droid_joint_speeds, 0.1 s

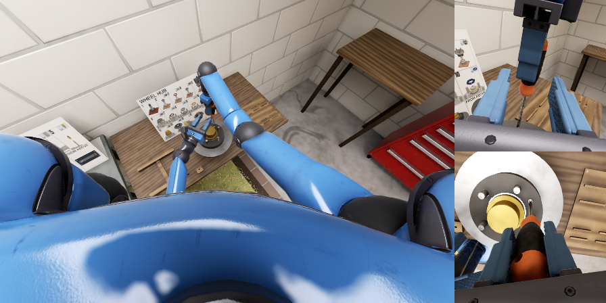R joints -33 52 47 1 -98 153, 607 129 271, 0 1 -100, 86 -50 0, 33. L joints 4 -17 107 91 -24 89, 534 156 279, 94 -35 -1, -35 -94 0, 46. Torso joints 823. Base. Camera 90 5 917, 40 3 -92, 8 -100 0

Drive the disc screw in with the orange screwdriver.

[0.01, 0.03, -0.06, 0.01, 0.01, -2.21, 1.00, 0.00, 0.00, -0.01, 0.00, 0.00, 0.00, 0.51, 0.001, 0.000, 0.000, 0.00]
